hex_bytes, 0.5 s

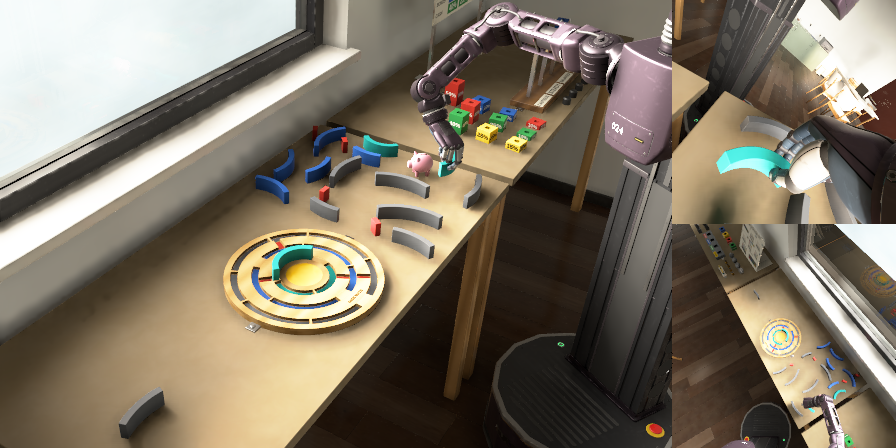R 325 978 1716, 0 100 0, 65 0 -76, 9, tips 13 26 104, 20 48 105, 5 48 105, -8 33 54, -16 30 50. Base. Camera 1847, 2 56 82, 100 -3 0

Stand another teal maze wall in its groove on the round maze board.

6D686C65781180090AFFF800800800800800800800800800800800800800800800800800800
